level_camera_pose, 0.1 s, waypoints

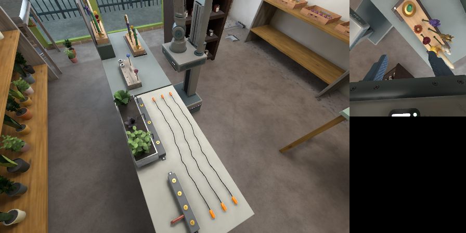R -299 500 1423, 0 100 0, -98 0 18, 80. Base. Camera 873, 3 83 55, 100 -4 0
R425625606500600500402500518080 B500500500

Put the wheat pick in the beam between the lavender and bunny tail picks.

R428625605500600501402500518080
